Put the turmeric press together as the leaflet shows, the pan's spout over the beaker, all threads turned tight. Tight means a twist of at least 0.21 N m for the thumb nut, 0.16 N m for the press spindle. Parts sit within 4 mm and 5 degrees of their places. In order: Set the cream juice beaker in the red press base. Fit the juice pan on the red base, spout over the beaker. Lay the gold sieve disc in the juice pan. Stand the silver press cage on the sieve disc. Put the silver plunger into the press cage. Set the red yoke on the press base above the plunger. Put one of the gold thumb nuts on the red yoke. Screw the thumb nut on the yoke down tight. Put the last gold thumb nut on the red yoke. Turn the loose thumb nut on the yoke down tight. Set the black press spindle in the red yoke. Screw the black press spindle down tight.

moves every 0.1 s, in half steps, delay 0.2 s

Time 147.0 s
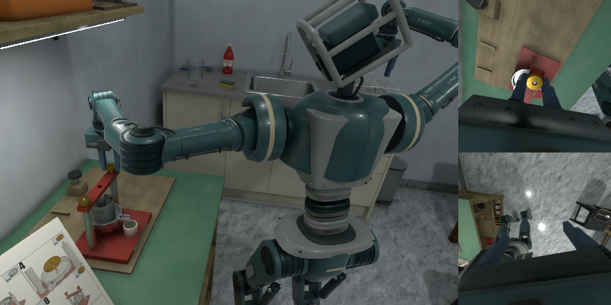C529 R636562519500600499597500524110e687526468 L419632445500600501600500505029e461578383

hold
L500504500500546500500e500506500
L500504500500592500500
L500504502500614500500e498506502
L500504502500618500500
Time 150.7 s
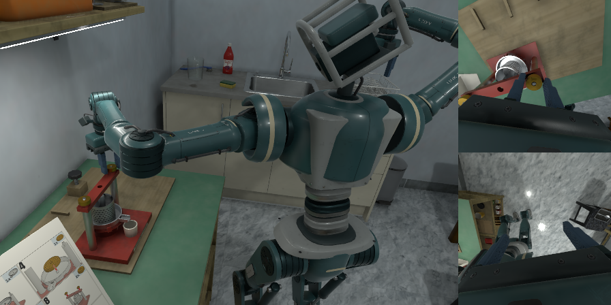C529 R636562519500600499597500524110e687526468 L419633446500600500563499578037e460580383

L500500498500412500500
L500500498500388500500
L500500500500384500500e498500502
L500500500500384500500
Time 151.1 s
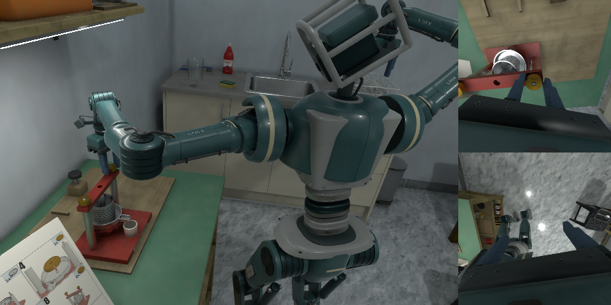C529 R636562519500600499597500524110e687526468 L419633445500600500536499593037e460580383

L500500500500384500500
L500500500500384500500e498500502
L500500500500384500500
L500500500500384500500e500502500
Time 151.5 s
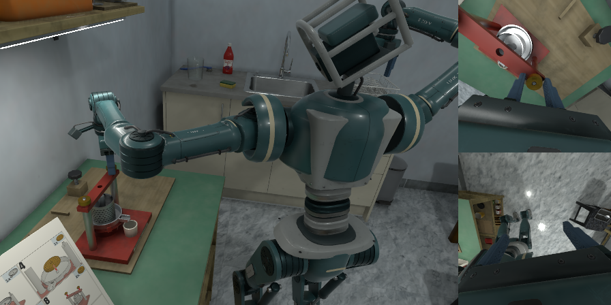C529 R636562519500600499597500524110e687526468 L419633445500600500454500589037e460580383

L500500500500384500500
L500498500500386500500
L500500500500384500500e500498500
L500500500500384502500
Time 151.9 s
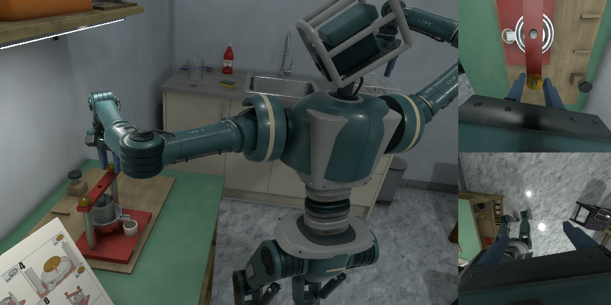C529 R636563519500600499597500524110e687526468 L419633445501600501403501525037e460580383

L500500500500384502500e500502500
L500500500500384500500
L500500500500384500500e498504502
L500500500500386500500
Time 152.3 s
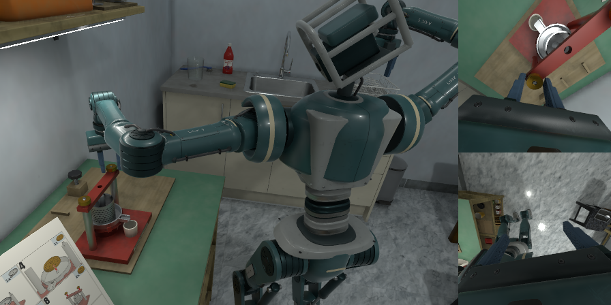C529 R636562519500600499597500524110e687526468 L419633445500600501416500445037e461579383

L500500500500386500500
L502502500500384500500e500498500
L500500500500384500500
L500500500500384500500e500500500
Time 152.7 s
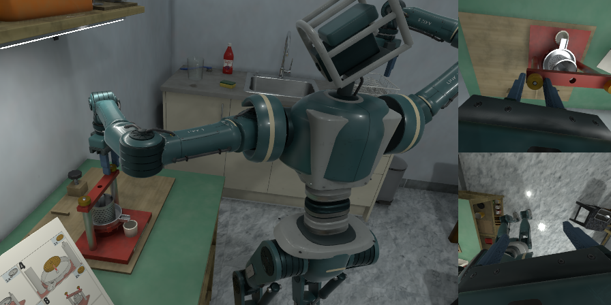C529 R636562519500600499597500524110e687526468 L419633445500600501484501401037e461579383

L500500500500384500500
L500500500500384500500e498502502
L500500500500384500500
L500500500500384500500
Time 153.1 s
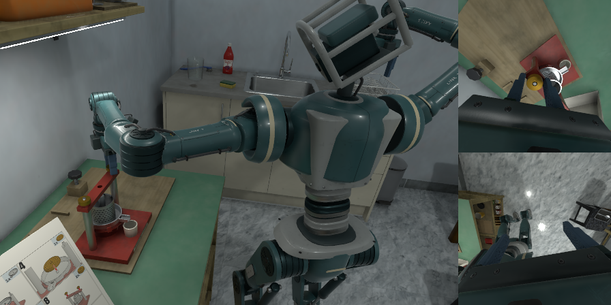C529 R636563519500600499597500524110e687527468 L419633445500600501563500423037e461579383

L500500500500392500500e500500500
L500500500500432500500
L500500500500474500500
hold
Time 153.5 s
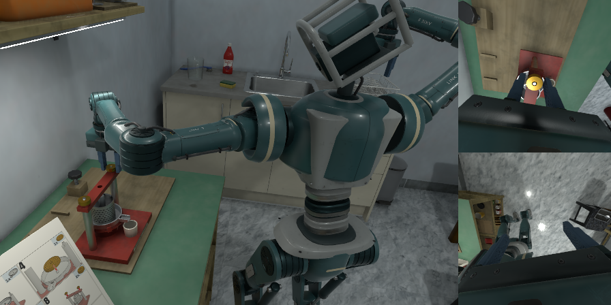C529 R636563519500600499597500524110e687526468 L419633445500600500600500493037e461578383

L500500500500500500481
hold
hold
hold
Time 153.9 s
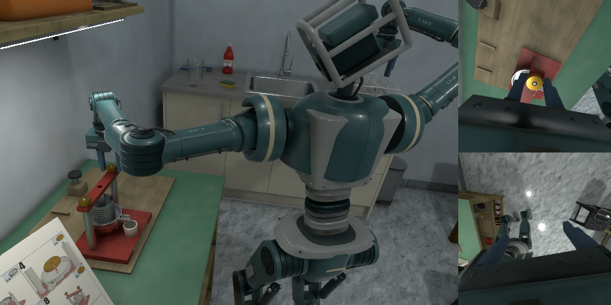C529 R636562519500600499597500524110e687526468 L419633445500600500600500505035e461578383

L500500500500508500500
L500500500500546500500
L500500500500590500500
L500500500500612500500e500502500
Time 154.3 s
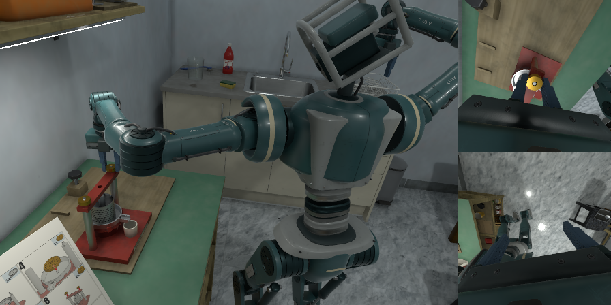C529 R636562519500600499597500524110e687526468 L419633445500600500600500503028e461578383

L500500500500614500500
L500500500500614500500e498508502
L500500500500616500500
L500500500500616500500
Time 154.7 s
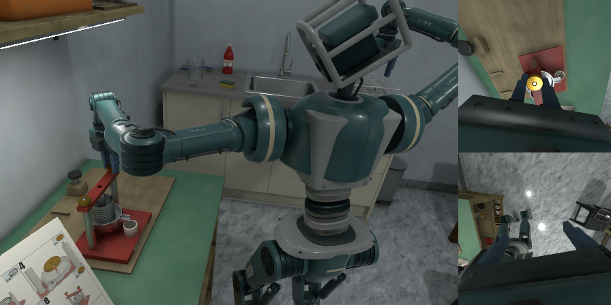C529 R636563519500600499597500524110e687527468 L419633445500600501577500437028e461578383

L500500500500616500500e498502502
L500500502500616500500
L500500502500616500500e498506502
L500500502500616500500
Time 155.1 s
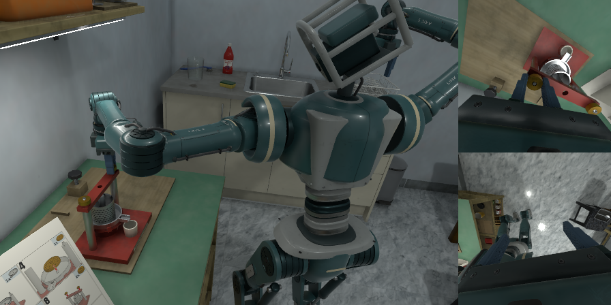C529 R636562519500600499597500524110e687526468 L419633445500600501505501400028e461579383

L500500502500616500500
L500500502500616500500e498504502
L500498502500616500500
L500498502500618500500
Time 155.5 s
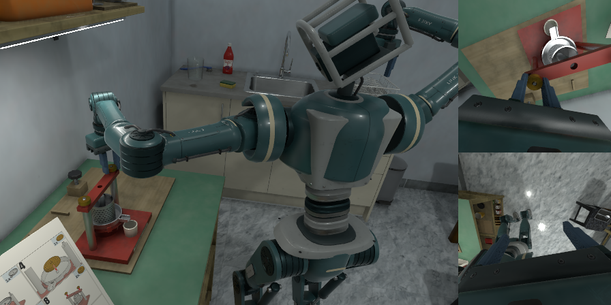C529 R636562519500600499597500524110e687526468 L419633445500600501429501429028e461579383

L500498502500616500500e498502502
L500498502500616500500
L500498502500616500500
L500498502500616500500e498504502
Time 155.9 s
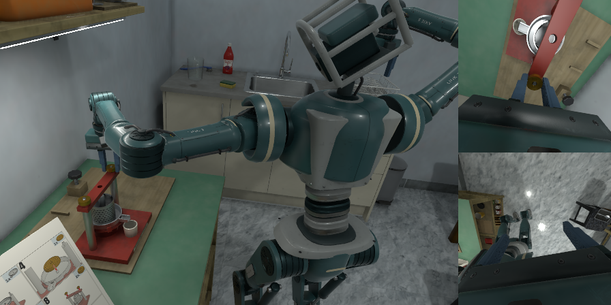C529 R636562519500600499597500524110e687526468 L419633445500600501400500506028e461580383

L500498502500616500500
L500498502500616500500
L500498502500616500500e498502502
L502498502500616500500
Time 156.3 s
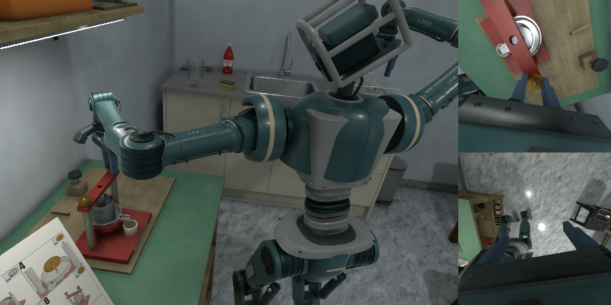C529 R635562519500600499597500524110e687526468 L419633445500600500437500578028e460580383

L502498502500616500500
L502498502500616500500e498504502
L502498502500608500500
L500498502500570500500
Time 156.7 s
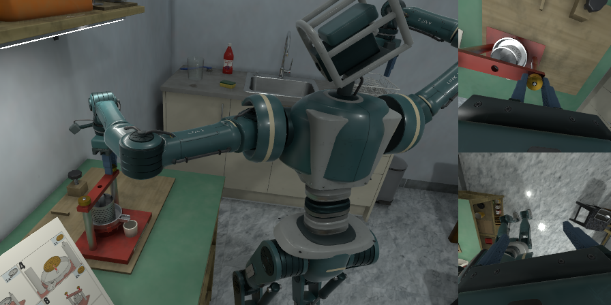C529 R635562519500600499597500524110e687526468 L419633445500600501516499599028e460580383

L500498500500528500500
hold
hold
L502498500500498500510
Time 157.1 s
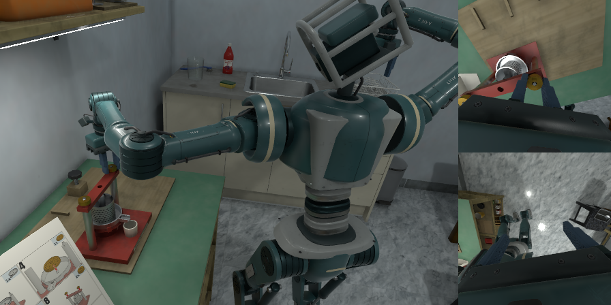C529 R636562519500600499597500524110e687526468 L419633445500600501563499577028e460580383

L502498500500500500509
L500498500
hold
L500500500500492500500
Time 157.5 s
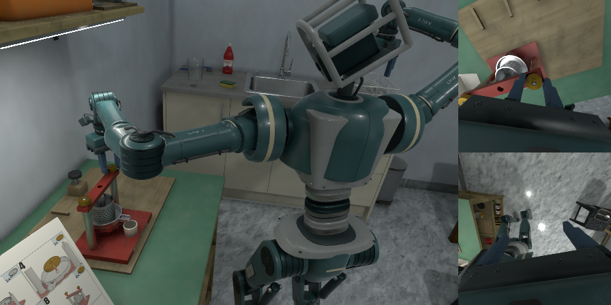C529 R636562519500600499597500524110e687526468 L419633445500600501563499578037e460580383

L500500500500452500500
L500500500500410500500e498504502
L500500500500388500500
L500500500500386500500
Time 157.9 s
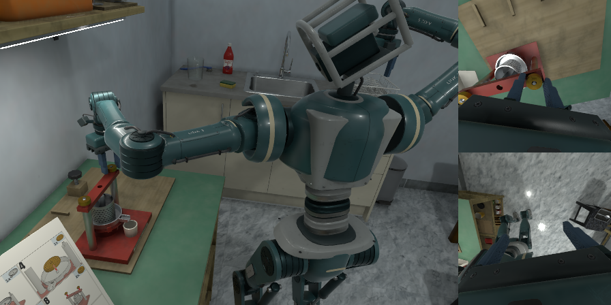C529 R636562519500600499597500524110e687526468 L419633445500600501552499585037e460580383

L500500500500386500500e498500502
L500500500500384500500
L500502500500384500500
L500500498500384500500e500500500
